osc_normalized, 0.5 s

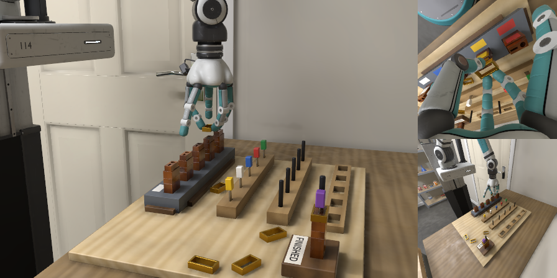R 403 240 125, 0 -1 -100, 98 19 0, 20, tips 0 -19 147, 93 -30 143, 10 14 147, -10 14 147, -93 -30 143. Base. Camera 853 -639 343, -44 86 -25, 89 46 -1

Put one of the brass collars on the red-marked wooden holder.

[-0.032, 0.338, -0.047, -0.005, -0.003, -0.083, 0.94, 0.000, 0.000, 0.000, 0.000, 0.000, 0.000, 0.000, 0.000, 0.000, 0.000, 0.000, 0.000, 0.000, 0.000, 0.000, 0.000, 0.000, 0.000]
